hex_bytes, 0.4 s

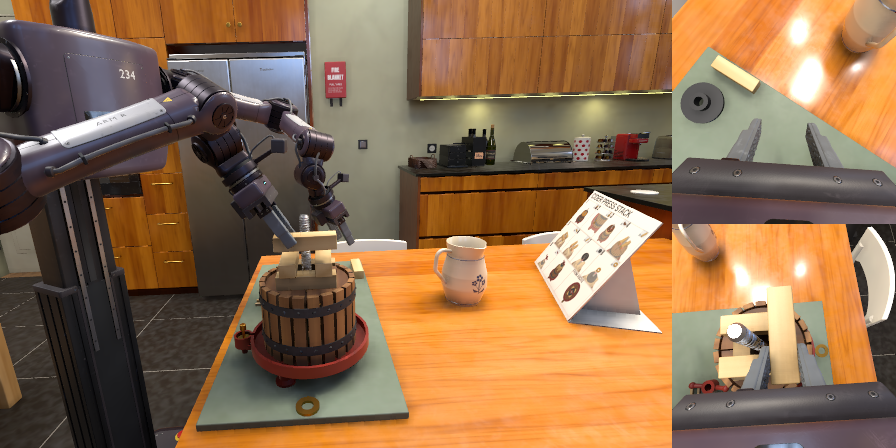R -92 192 641, 54 84 2, 5 0 -100, 31. L 12 296 975, 40 88 24, 52 0 -85, 54. Base. Camera 1265, -1 25 97, 100 3 0

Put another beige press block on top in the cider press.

7F17DE7FA7F97FC802FF38A26E89E39B28124B7824800800800
